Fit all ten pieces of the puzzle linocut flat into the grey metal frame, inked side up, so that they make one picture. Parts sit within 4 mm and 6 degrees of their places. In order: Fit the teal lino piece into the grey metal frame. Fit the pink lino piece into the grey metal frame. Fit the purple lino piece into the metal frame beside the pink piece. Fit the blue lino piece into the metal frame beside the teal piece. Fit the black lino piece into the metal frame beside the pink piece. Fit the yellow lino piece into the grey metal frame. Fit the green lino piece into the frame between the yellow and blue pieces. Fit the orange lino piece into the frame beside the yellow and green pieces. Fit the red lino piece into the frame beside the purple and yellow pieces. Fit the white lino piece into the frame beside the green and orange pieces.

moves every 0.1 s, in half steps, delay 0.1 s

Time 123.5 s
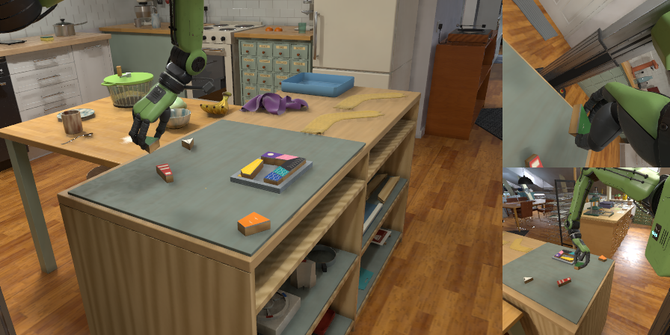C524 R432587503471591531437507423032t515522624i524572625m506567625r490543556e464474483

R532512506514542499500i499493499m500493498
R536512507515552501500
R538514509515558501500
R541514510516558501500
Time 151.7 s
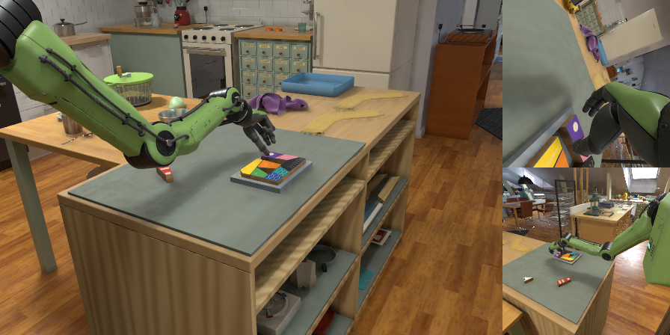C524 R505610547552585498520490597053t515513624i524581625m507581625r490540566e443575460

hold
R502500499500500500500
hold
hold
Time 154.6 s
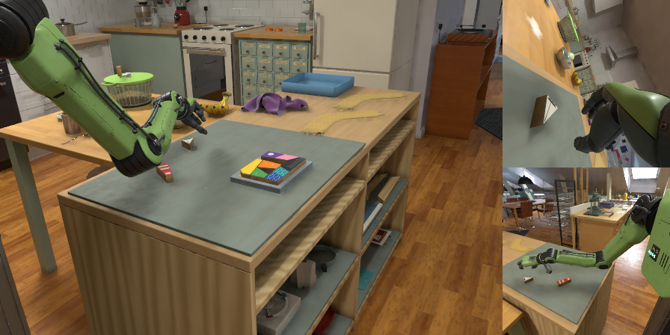C524 R454604580553568551468460586040t515520624i524575625m506575625r490540565e440582457

R504454400528448487500t500501500i500499500m500499500r500500501
R496454406514442488500t500499500
R490458418500438488500
R487464430490438486500
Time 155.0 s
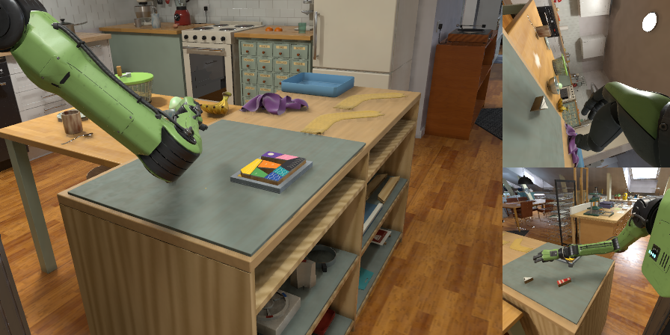C524 R454593560532554578436452560038t515521624i524574625m506574625r490540566e466560436

R485468440482440486500
R483470450476442486500
R481474456472444485500
R481476460468446485500
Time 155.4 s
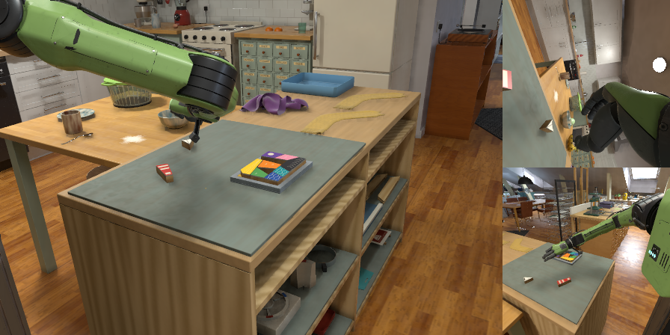C524 R449587547503563578411466531039t515520624i524574625m506574625r490540566e480527442

R481476464466448485500
R479476468462450483500
R479476472460452483500
R477476474460454483500
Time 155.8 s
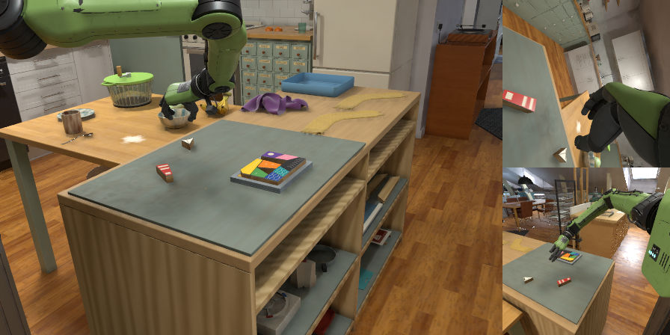C524 R444583539485582556402482501039t515520624i524574625m506574625r490540566e478499461

R478478476458456483500
R476480476458458483500
R472480479458458483500
R472482483458462483500
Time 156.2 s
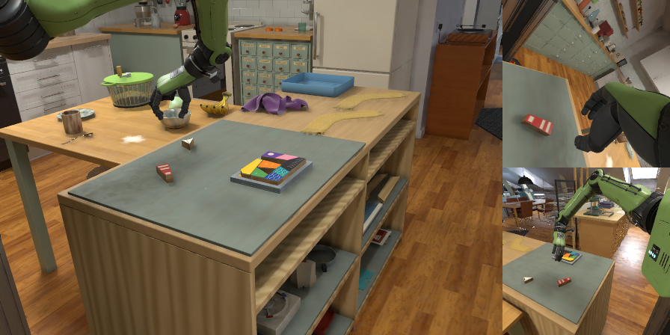C524 R438579532483596523404490473039t515520624i524574625m506574625r490540566e465483483

R474484485462466485500
R478488488472476489500
R486492494482486492500
R494496496
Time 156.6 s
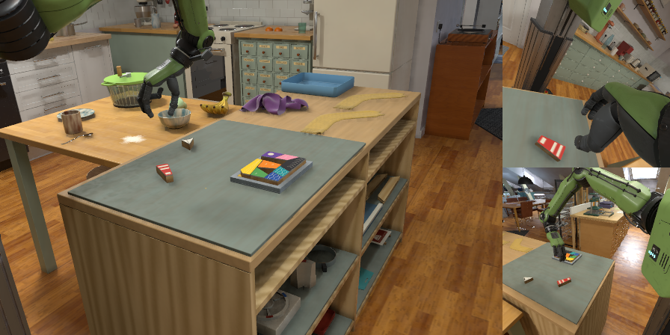C524 R433577528491599495411490455039t515520624i524574625m506574625r490540566e452479497

R500500498498498500500
hold
R500500500
hold
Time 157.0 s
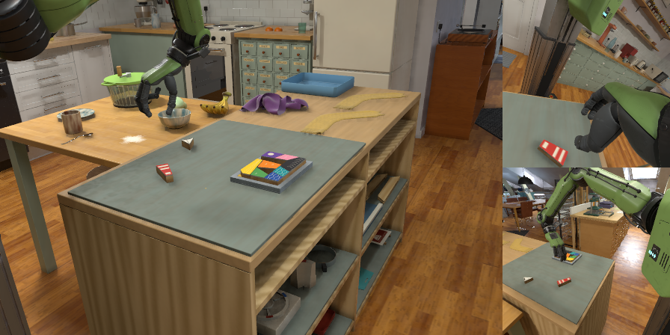C524 R433576528492599493412489454039t515520624i524574625m506574625r490540566e451480498

hold
hold
R498498500
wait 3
R500504500
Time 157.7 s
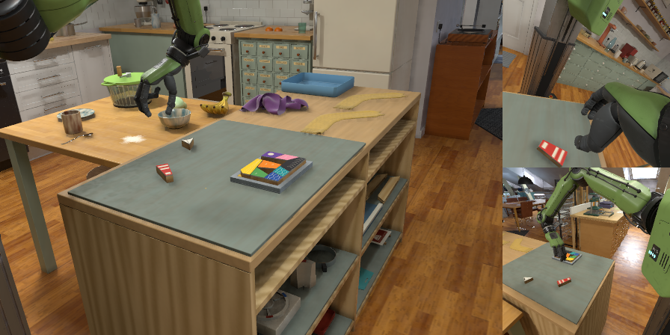C524 R433576528492599493412490454039t515520624i524574625m506574625r490540566e451479498

R500514500e500514500
R500528500e500528500
R500540502e498540500
R500550502e498546502
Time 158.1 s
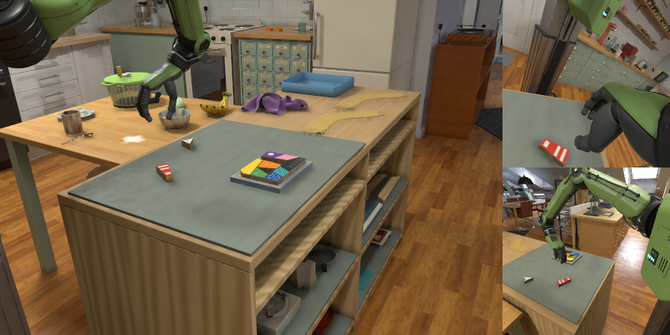C524 R433582528492599493412490454039t515520624i524574625m506574625r490540566e451485498

R498552502e498548502
R498548502e498546502
R498546500e500544502
R500546500e500544500
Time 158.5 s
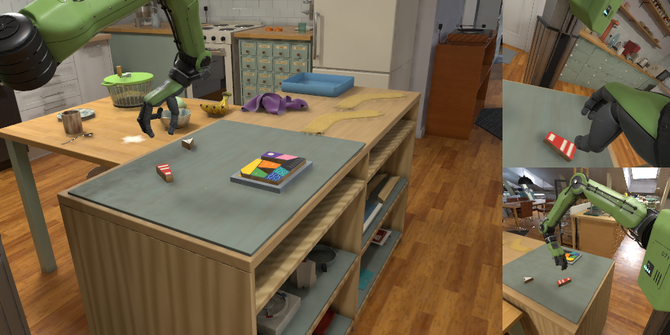C524 R433593528493599493412490454039t515520624i524574625m506574625r490540566e451495498

R500544502e500544500
R500544502e500544500
R498546502e498544502
R498544502e500542500
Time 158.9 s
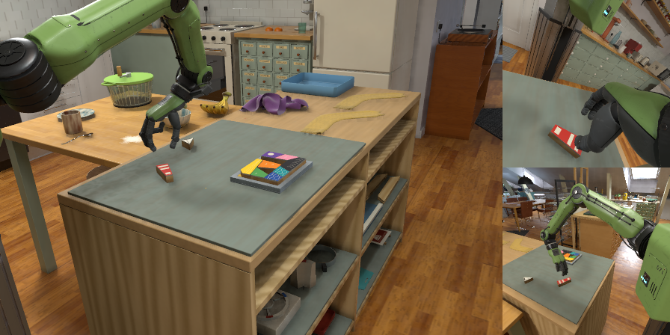C524 R433603528492599493412490454039t515520624i524574625m506574625r490540566e451505498

R498532502e500538498
R498516502
R500504500
hold
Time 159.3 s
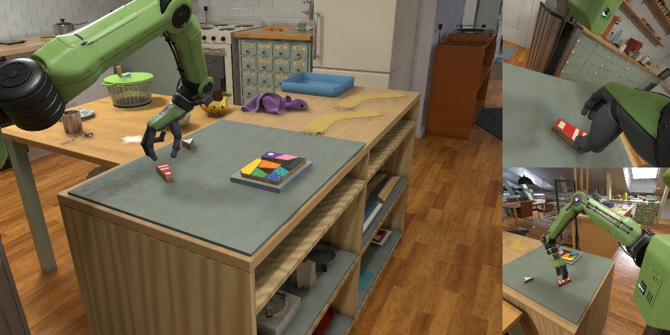C524 R433607528492599493412490454039t515520624i524574625m506574625r490540566e451510498

hold
hold
R498514500502500498500
R498526500504498496500
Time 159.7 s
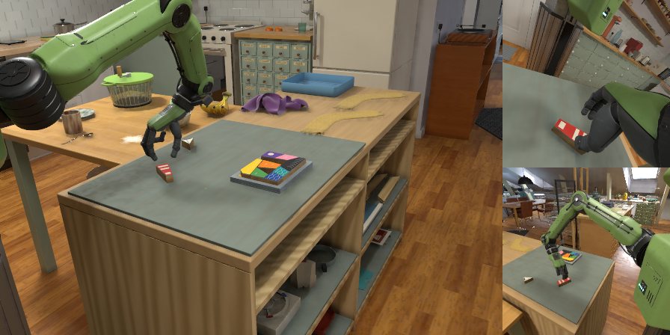C524 R433608528493600494412490454039t515520624i524574625m506574625r490540566e451511498

R498536498504498494500
R498542498504498494500t500504500i500496500m500496500
R498536498504500494500
R498522500504500496500t500504500i500496500m500496500
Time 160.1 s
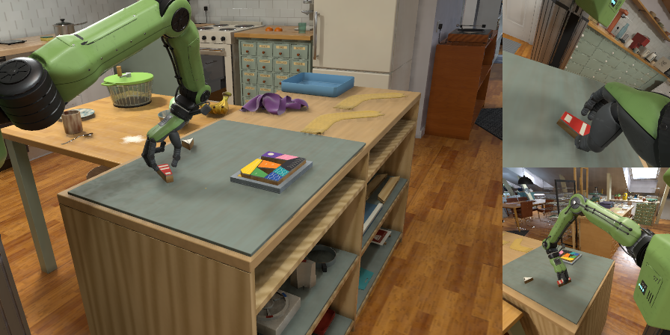C524 R433616528497600496412496453033t515523624i524571625m506571625r490540566e450514501

R498510500t500504500i500496500m500496500
Ri500496500m500496500
Rt500503500i500496500m500496500
Rt500499500i500496500m500498500
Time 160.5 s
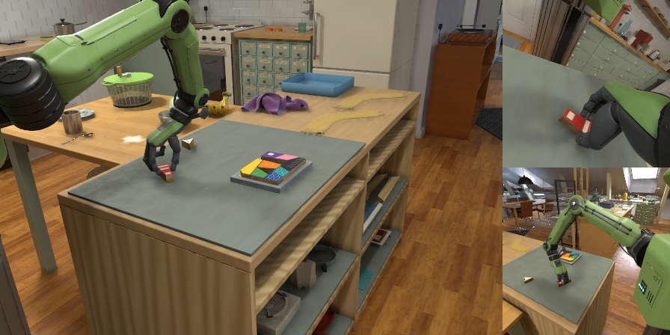C524 R433618528498600497412497452026t515525624i524566625m506567625r490540566e449514501

Ri500495500m500501500
Rt500505499i500499499m500498499r500500499
Rt501512498i499498499m500495499r500500497
Rt501517496i499496498m500493498
R500498502t501514497i499494499r500500497
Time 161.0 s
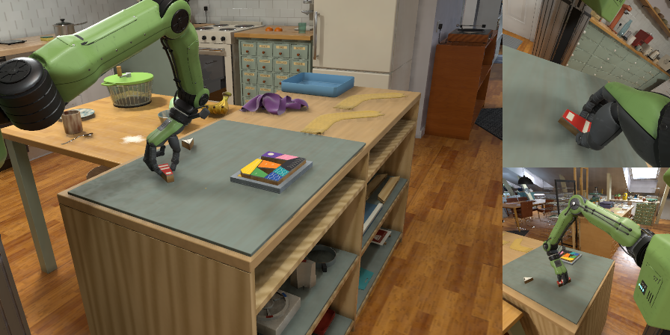C524 R433618528498600497412497452024t515527624i524566625m507566625r490540564e449514501

R500490502i499493498m499492497r500500497
R500480502498500504500r500500497
R502464502496502506500r500500497
R504452504494508504500
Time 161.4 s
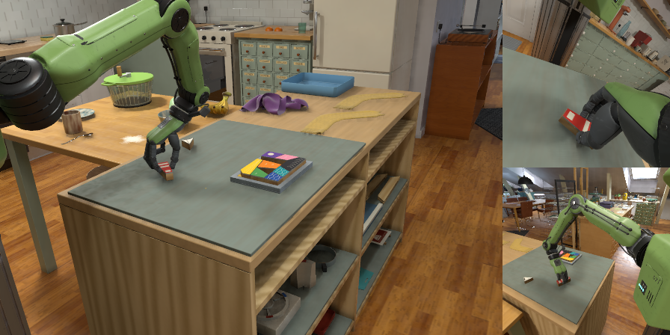C524 R433615528496600496412495453023t515527624i523565625m506566625r490540560e450512499

R508454514494518498500t501514496m500493498r500501497
R512466522496528492500
R519480534498542484500
R521492542500552480500r500501499
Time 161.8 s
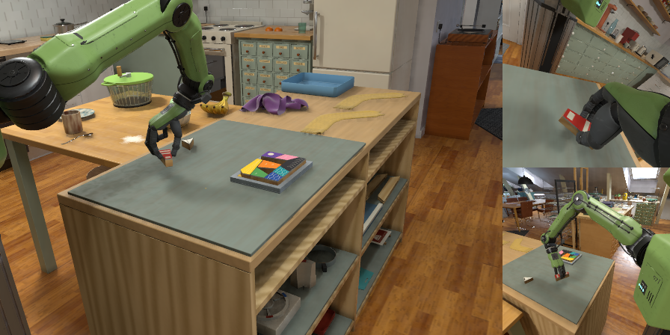C524 R435606532498600493405496468023t515527624i523565625m506566625r490541557e452509496

R523498546500556480500
R523500548500558480500
R523500550502560482500r500501499
R523498552502562486500
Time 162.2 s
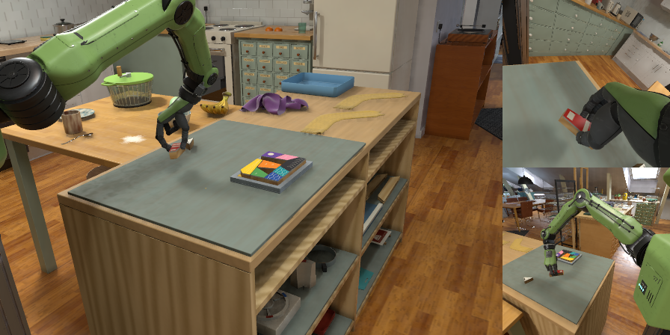C524 R441606542510599491401511510023t515527624i523565625m506566625r490542557e453508494

R525498552504562488500
R525500552504562490500
R525500552504562492500
R523500552506562496500
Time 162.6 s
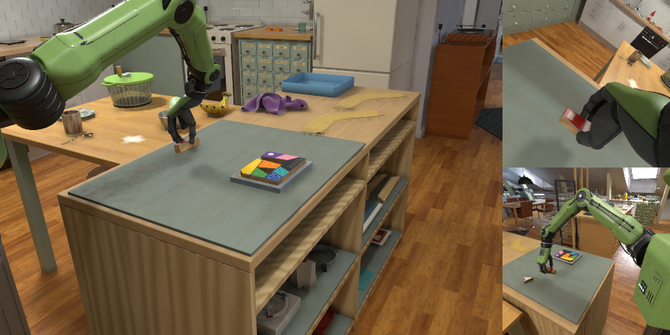C524 R447605552513598487418519554023t515527624i523565625m506566625r490543556e453508494

R525498552508562498500
R525500552510560500500
R525500552510560502500
R525500554512560504500
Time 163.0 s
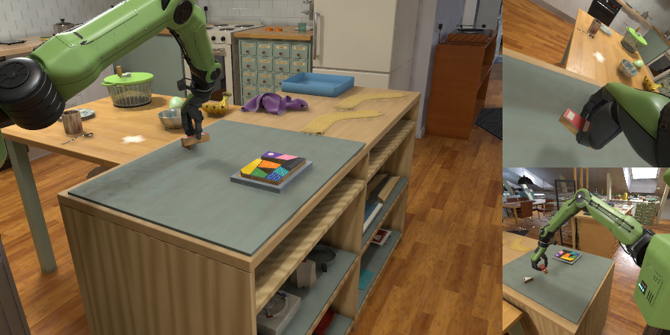C524 R452605564509599487452516586023t515527624i523565625m506566625r490543556e452508495

R527500553514560506500
R527500551516560508500
R525500548518554508500
R523500544518548508500
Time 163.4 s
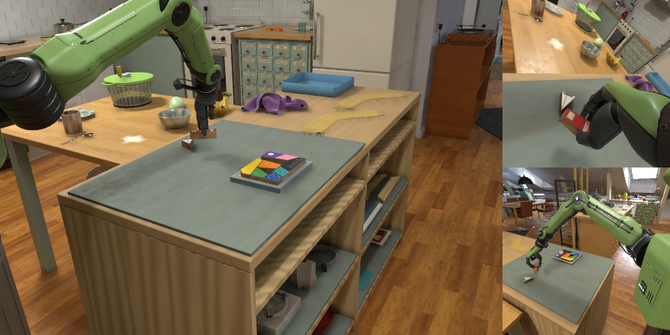C524 R458605575499600496494504600023t515527624i523565625m506566625r490543556e450510498

R517500532514534508500
R510500520510522506500
R504500508
R502500502502502500500
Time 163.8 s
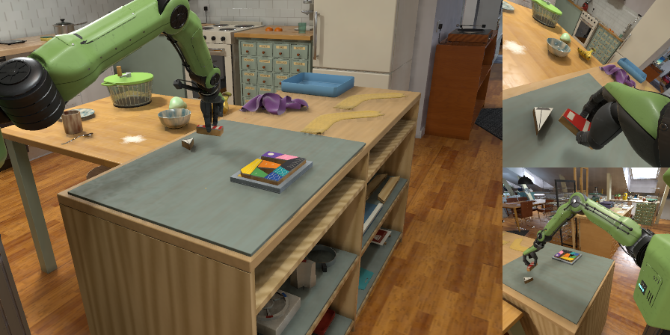C524 R461605582495600505517496598023t515527624i523565625m506566625r490543556e449512500

hold
hold
hold
B500500491
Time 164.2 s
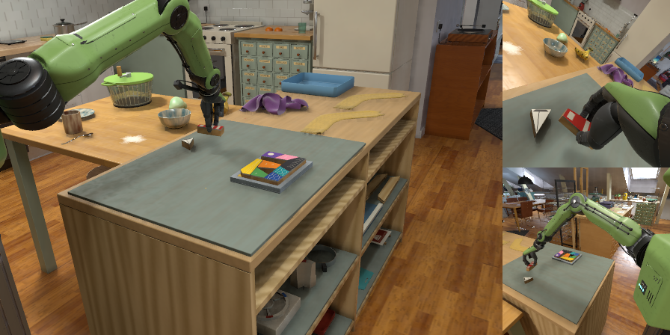C524 R461605582495600506518495598023t515527624i523565625m506566625r490543556e449512500

B500500475
B500500457
R504498496t500514497i500495499m500492497 B500500444
R504498496 B500500436
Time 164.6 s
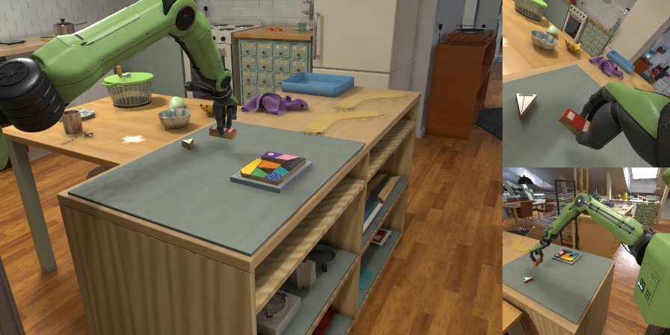C524 R479605569496600506528495596023t515527624i523565625m506566625r490543556e457512489

B500500435
B500500438
B500500446
B500500459
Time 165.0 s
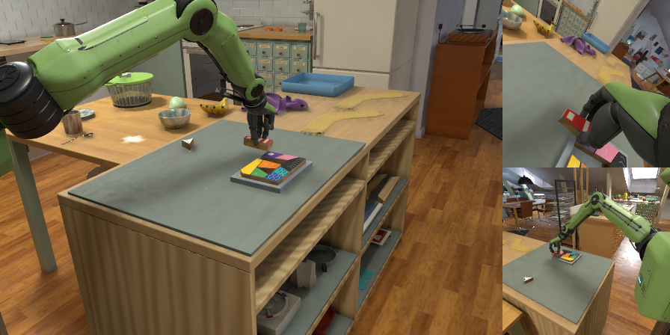C524 R504605543497600507546495589023t515527625i524565625m507566625r490543556e468512468

R499500503 B500500476
hold
R496500506
hold
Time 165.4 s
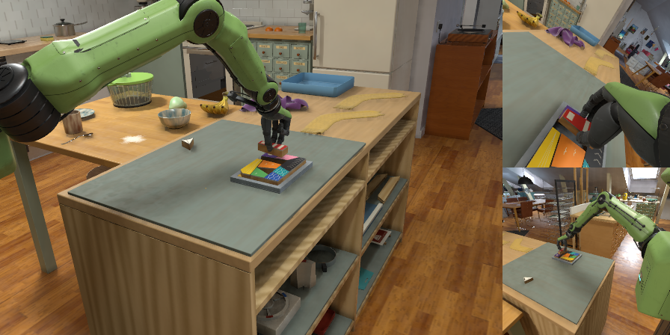C524 R509605536497600507550495587023t515527625i524565625m507566625r490543556e470512464

hold
hold
R500510500497500499500
R500520500497500497500
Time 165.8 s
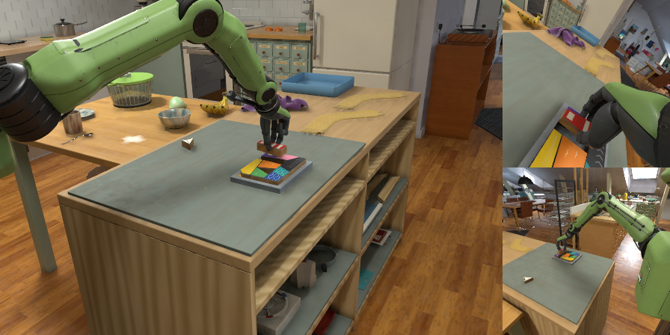C524 R508606537498600506549496587023t515527625i524565625m507566625r490543556e470512465

R500524500496500495500
R500524500497500497500
R498520501497500497500
R498518501497500497500
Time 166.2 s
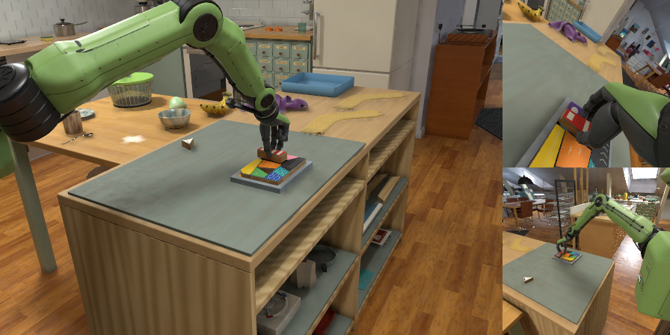C524 R508611537500600504549497587023t515527625i524565625m507566625r490543556e469515468

R500516500
R500512500497500499500
R500508500
hold
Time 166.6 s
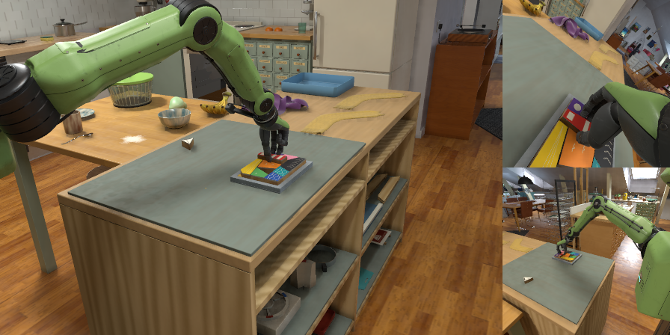C524 R509614537501600502549498587023t515527625i524565625m507566625r490543556e469516469

hold
Rt501507498i500497499m500496498
Rt500499500i500499500m500499500
Rt500498500i500502500m500501500
Rt500497500i500503500m500503500
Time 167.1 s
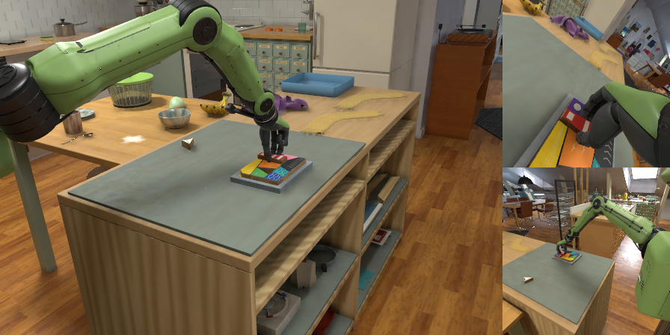C524 R509614537501600502549498587025t515526624i524566625m507567626r490543556e469516469

Rt500496500i500504500m500504500
Rt500493500i500507500m500507500r500499502
Rt500492500i500505500m500505500r500498506
Rt500493500r500497507
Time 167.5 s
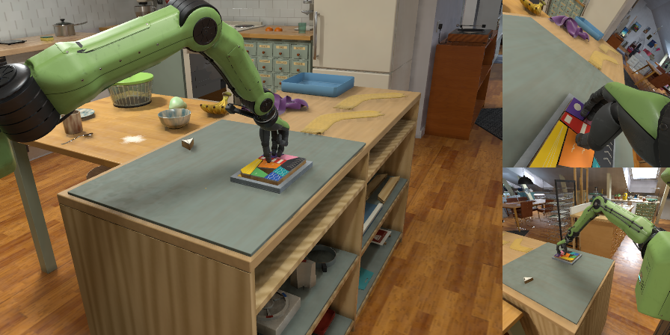C524 R509614537501600502549498587037t515521624i524573625m507574626r490542558e469516469

Rt500495500r500498506
Rr500500504
Rr500500503
Rt500498501
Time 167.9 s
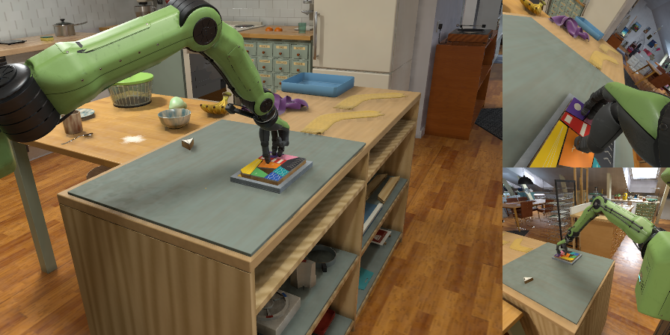C524 R509614537501600502549498587040t515518624i524573625m507574625r490540565e469516469

Rr500500501
Rt500499501
hold
R500498500t500496500i500504500m499503500
R500488500503500501500t500495500
R500480500t500496500
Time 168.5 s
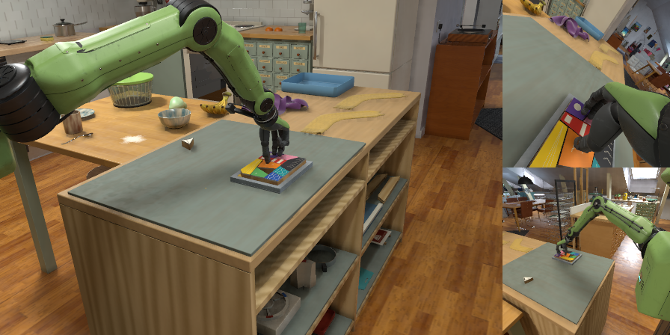C524 R509613537500600502549498587046t515515625i524576625m506576625r490540566e469516469

R499478498505500502500t500501500
R505476490501498504500
R513470478500492504500
R524474457497486508500
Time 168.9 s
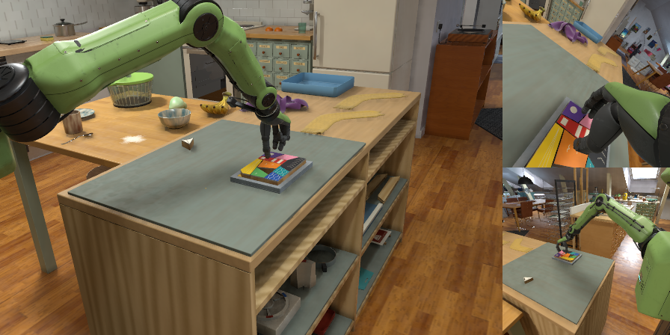C524 R510607535498600504547498588046t515516625i524577625m506577625r490540566e471513464

R533484430493480509500
R543494409491472510500
R548502396489466511500
R549508387491464510500
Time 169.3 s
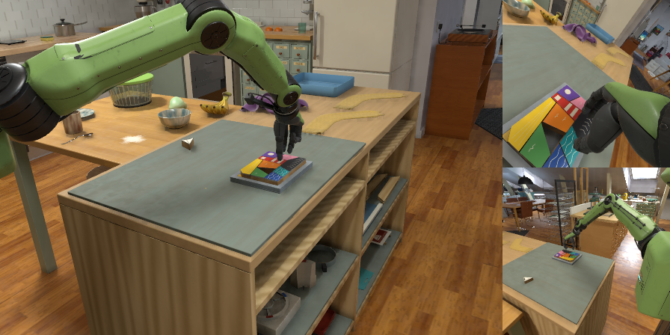C524 R518606516491599496528506596046t515516625i524577625m506577625r490540566e478517448

R547508386497464508500
R543508383500464506500
R541506382502466506500
R538506381503466503500
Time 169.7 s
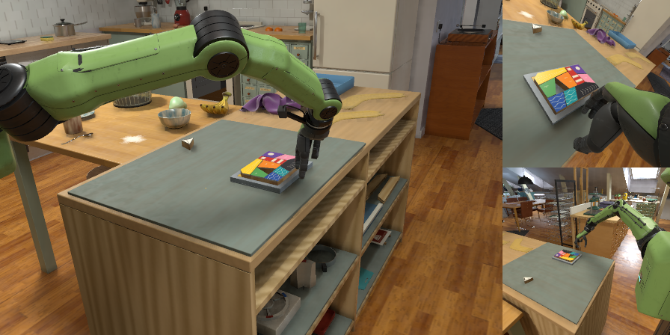C524 R527607490487599494502507600046t515516625i524577625m506577625r490540566e484525433

R536504380506466500500
R533504378507468497500
R530502375509470495500
R526500381508472493500
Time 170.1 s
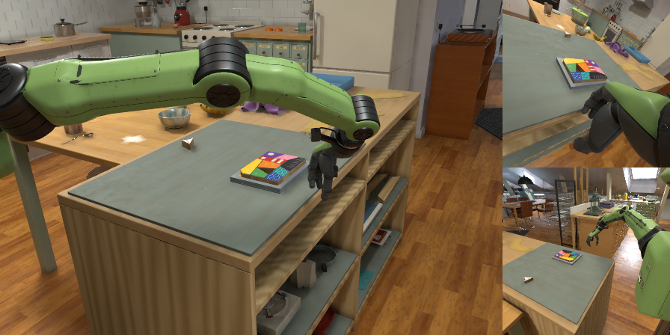C524 R535608464490600498478500597046t515516625i524577625m506577625r490540566e485534421

R519498392507476491500
R512496414506482493500
R507498440504488494500
R504498466500492496500
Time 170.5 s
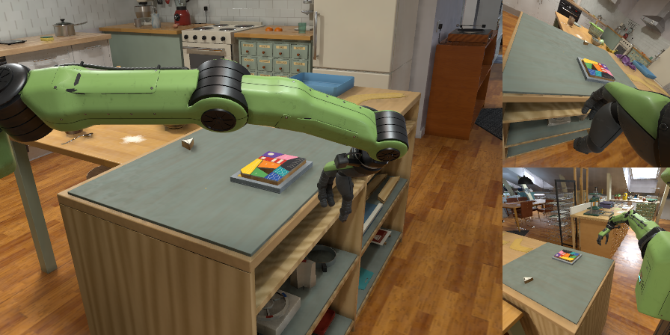C524 R538608445496600503464496593046t515516625i524577625m506577625r490540566e485540414

hold
hold
hold
hold
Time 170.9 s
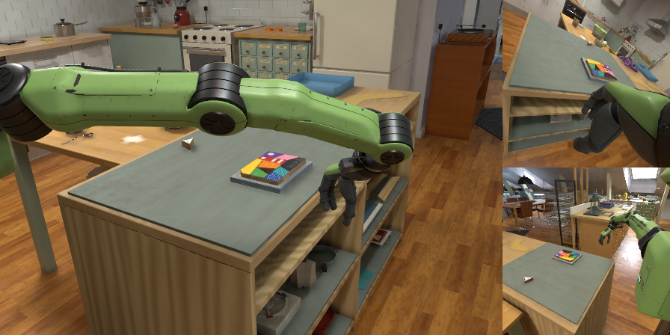C524 R538608443497600502462497593046t515516625i524577625m506577625r490540566e485540414

B500500502
B500500508
B500500518
B500500529
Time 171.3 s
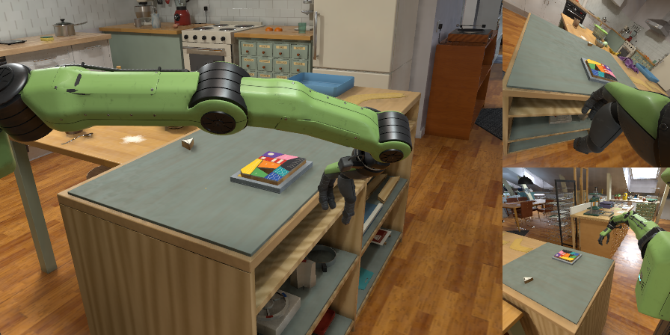C524 R538608448497600502460497592046t515516625i524577625m506577625r490540566e485540417

R499500503 B500500539
R499500503 B500500547
R499500502 B500500554
R499498502 B500500561
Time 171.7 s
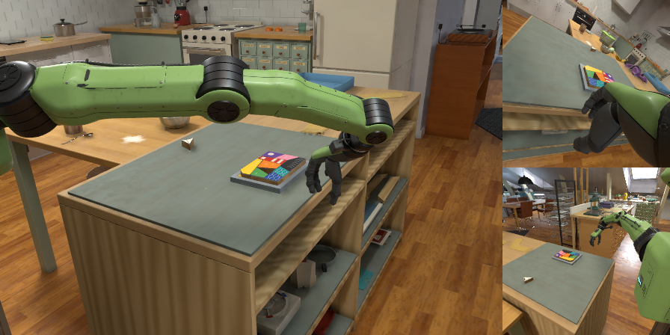C524 R532608473496600502448497585046t515516625i524577625m506577625r490540566e484540435

R498498502 B500500567
B500500572
R498500502 B500500576
B500500579
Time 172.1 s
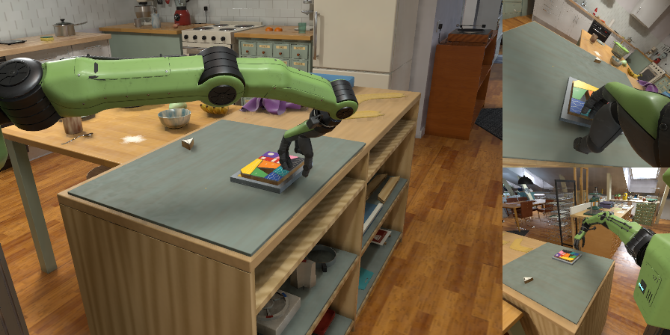C524 R517608510496600501431497572046t515516625i524577625m506577625r490540566e478540462

B500500581
B500500580
B500500579
B500500578
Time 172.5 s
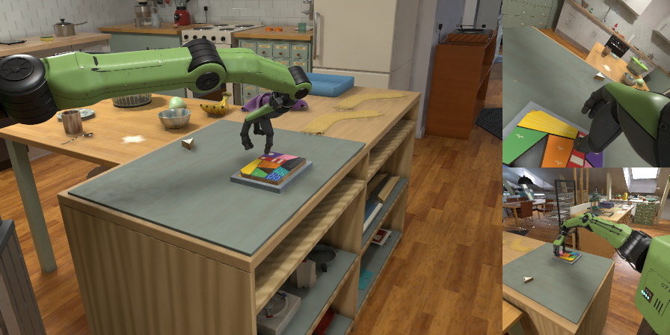C524 R491608546496600500416497554046t515516625i524577625m506577625r490540566e465540491

B500500575
B500500570
B500500564
B500500557
